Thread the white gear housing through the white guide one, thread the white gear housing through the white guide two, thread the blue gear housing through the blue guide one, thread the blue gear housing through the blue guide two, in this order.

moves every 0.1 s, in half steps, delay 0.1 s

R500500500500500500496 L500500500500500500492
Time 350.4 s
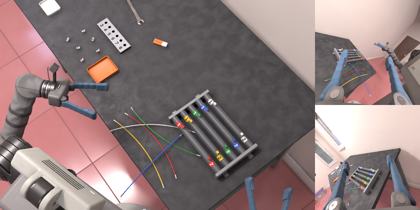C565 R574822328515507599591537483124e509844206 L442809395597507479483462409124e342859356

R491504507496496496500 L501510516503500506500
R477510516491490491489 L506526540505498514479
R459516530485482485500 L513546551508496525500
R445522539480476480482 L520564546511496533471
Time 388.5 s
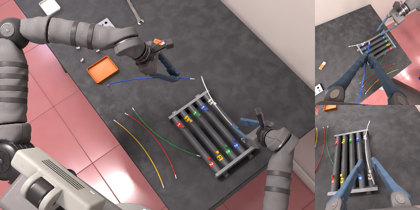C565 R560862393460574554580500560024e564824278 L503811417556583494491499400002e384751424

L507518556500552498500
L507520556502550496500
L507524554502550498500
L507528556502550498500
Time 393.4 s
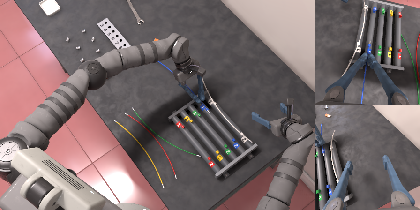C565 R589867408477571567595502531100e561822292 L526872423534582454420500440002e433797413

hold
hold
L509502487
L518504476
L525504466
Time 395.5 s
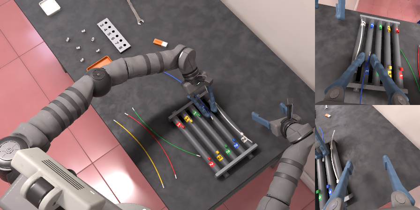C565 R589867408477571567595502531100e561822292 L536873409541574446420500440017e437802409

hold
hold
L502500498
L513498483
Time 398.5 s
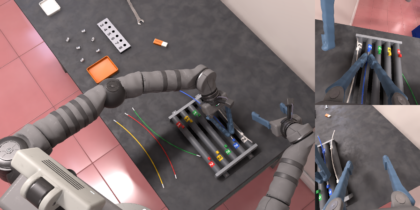C565 R589867408477571567595502531100e561822292 L553873387541574446420500440002e449802398

L507500489
L507500489
L509500487
L507500489
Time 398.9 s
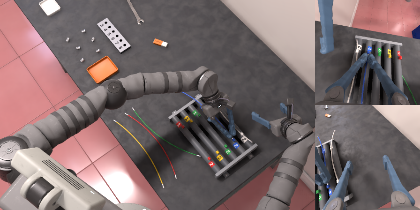C565 R589867408477571567595502531100e561822292 L554873385541574446420500440002e450802397

hold
hold
hold
L500500500498500500517
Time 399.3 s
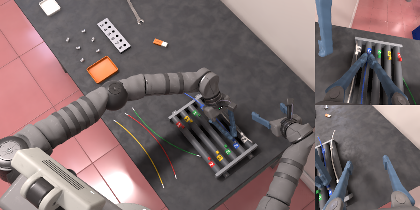C565 R589867408477571567595502531100e561822292 L555873384541574446420500440002e451802397

hold
hold
hold
hold
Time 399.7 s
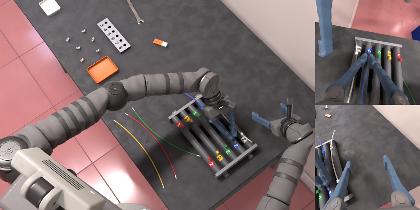C565 R589867408477571567595502531100e561822292 L555873384541573445420500440002e451803396

hold
L498500502
L487502517
L477504534
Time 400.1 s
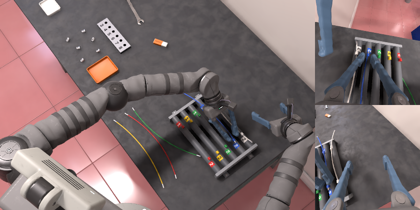C565 R589867408477571567595502531100e561822292 L555873384541573445420500440019e451803396

L470504545
L470504543
L479504530
hold
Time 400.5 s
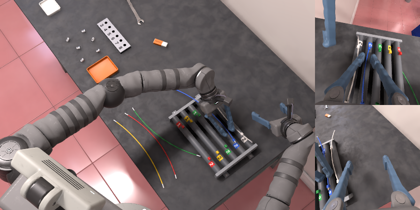C565 R589867408477571567595502531100e561822292 L551873390541573446420500440019e448803399

hold
L498500502500500500481
hold
hold
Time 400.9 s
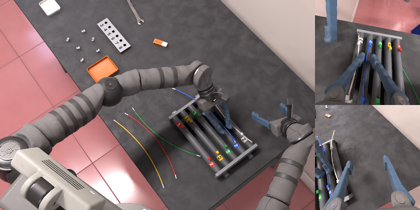C565 R589867408477571567595502531100e561822292 L549873392541573445420500440019e447803400

hold
hold
hold
L502500498
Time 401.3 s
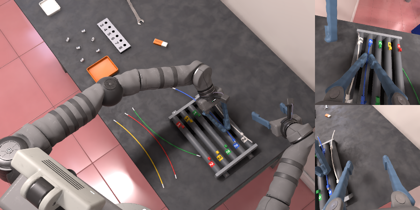C565 R589867408477571567595502531100e561822292 L549873392541573445420500440002e447803401

L511498483
L521498466
L528498455
L528498455
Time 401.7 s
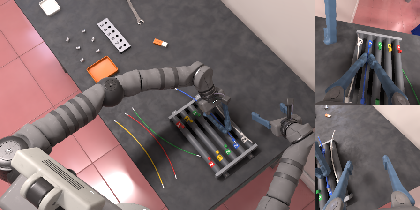C565 R589867408477571567595502531100e562822292 L551873390541573445420500440002e448803400

L521498468
hold
L505498491500500500500
hold
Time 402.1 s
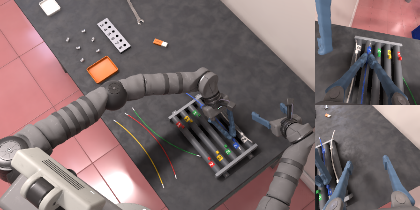C565 R589867408477571567595502531100e562822292 L554873384540574446420500440002e451803397

R500500500
hold
hold
hold
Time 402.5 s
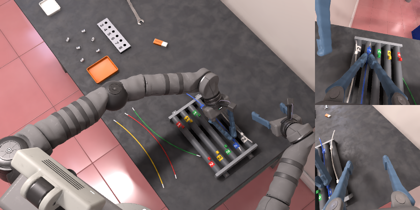C565 R589867408477571567595502531100e562822292 L555873384540574446420500440002e451803396

L500500500
hold
hold
hold
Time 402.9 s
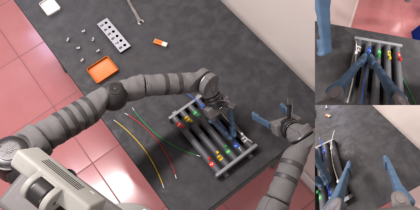C565 R589867408477571567595502531100e561822292 L555873384540574446420500440002e451803396

L500500500500500500512
hold
hold
hold
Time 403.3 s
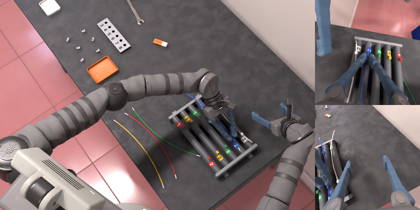C565 R589867408477571567595502531100e561822292 L555873384540574446420500440014e451803396

L498490502500500500506
L500468500
L498438502500500500515
L497410506
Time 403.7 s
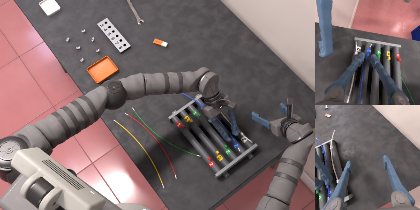C565 R589867408477571567595502531100e561822292 L555871384540574446420500440025e451802397

L491392513500500500518
L487384517
L486390519500500500510
L486406517
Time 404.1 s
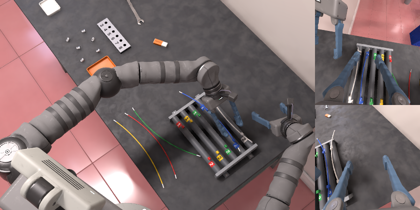C565 R589867408477571567595502531100e561822293 L553854386541574446420500440057e447793404

L489430513
L493460507
hold
hold
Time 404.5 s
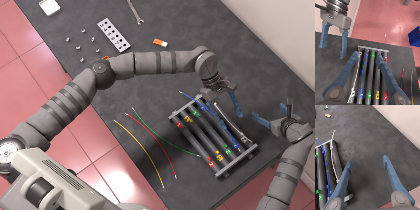C565 R589867408477571567595502531100e561822292 L552843388541574446420500440060e444785407

L500498500
hold
hold
hold
